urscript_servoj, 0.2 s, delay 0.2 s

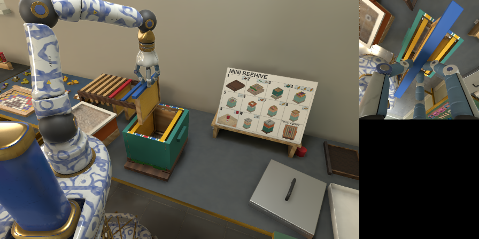R joints -17 18 -75 104 21 74 48, 340 -266 402, 2 5 -100, -37 -93 -6, 19, tips 0 -22 146, 12 9 144, -12 10 144. Torso joints 583. Base. Camera -522 -382 884, 78 -2 -62, -2 -100 0
servoj([-0.2972, 0.3203, -1.3087, 1.8134, 0.3710, 1.2956, 0.8307])
rq_move(221)
set_thumb([0.000, -0.022, 0.146])
set_index([0.012, 0.009, 0.144])
set_middle([-0.012, 0.010, 0.144])
set_torso([0.583])
set_base([0.000, 0.000, 0.0000])

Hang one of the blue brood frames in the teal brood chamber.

servoj([-0.2891, 0.3188, -1.3102, 1.8656, 0.3653, 1.2482, 0.8050])
rq_move(248)
set_thumb([0.000, -0.013, 0.142])
set_index([0.008, 0.004, 0.141])
set_middle([-0.007, 0.004, 0.141])
set_base([0.000, 0.000, -0.0001])
